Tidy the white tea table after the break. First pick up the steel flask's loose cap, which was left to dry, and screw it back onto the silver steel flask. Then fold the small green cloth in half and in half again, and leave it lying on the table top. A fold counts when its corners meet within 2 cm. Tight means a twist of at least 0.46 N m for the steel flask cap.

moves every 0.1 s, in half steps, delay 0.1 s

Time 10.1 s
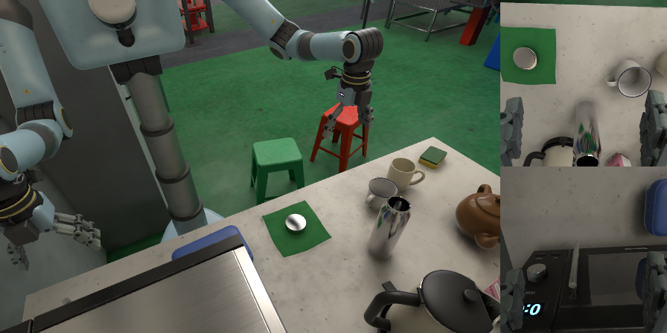C542 R402618327500600501592500539104e373586395 L561618413500600500592500539104e525577482

hold
R506494500499494497500 L492504499496498499500
R518484496497488497500 L479512494493494495500
R535470491493474491500 L458524487486488491500
R553456487490462488500 L437536480479484486500
R567444486486452485500 L420546476473480482500
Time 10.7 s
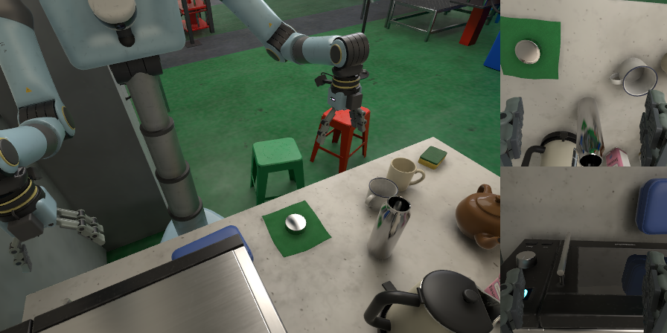C542 R409613325505600497584497554104e377584395 L553622410507599492589498546104e520582487

R574436484485446482500 L408552472469476478500
R576434483483442481500 L404554470466474477500
R576434484483442483500 L405554468465474479500
R575432486482442485500 L411550470467474480500
R574430488482442485500 L416546474471476481500
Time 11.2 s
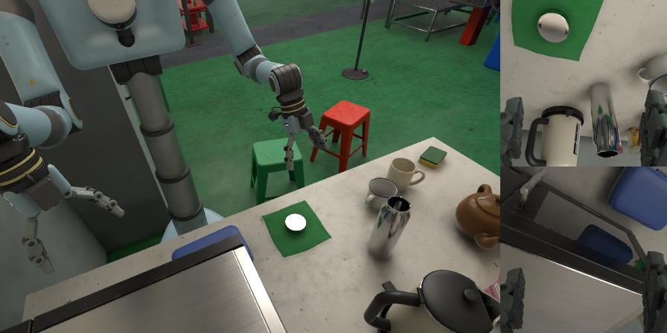C542 R429596321524597490546498589104e386577390 L529636402530590469576498565104e487598494

R570430489479444486500 L433538480476482483500
R568430493478444486500 L452528485483488488500
R566430494477444487500 L473516492490492492500
R565430498476442489500
R563430497476444491500 L498502499
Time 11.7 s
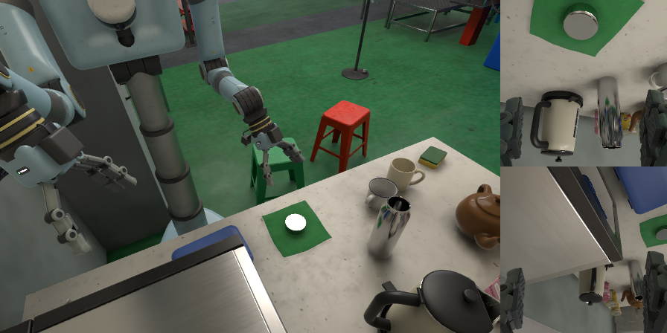C542 R446578319540591489497514599104e394568385 L518642399542582461568500573104e463601495

R560432498476444491500
R556434499475444493500
R551436501475444493500
R550438503474444495500
R550438503474444495500
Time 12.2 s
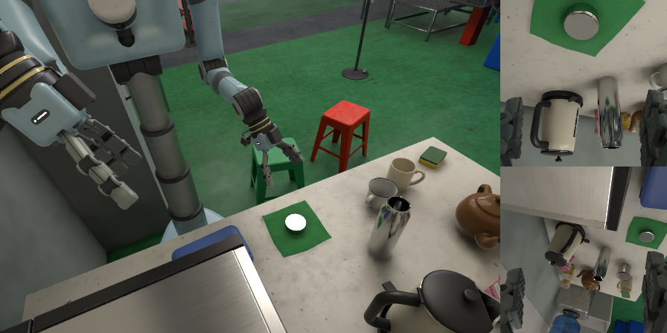C542 R461561318550586492451535580104e401556380 L518642399542582461568500573104e464601494

R545440503474444495500
R541442504473444497500
R537444505475442498500
R535446504475442498500
R530448506475444498500
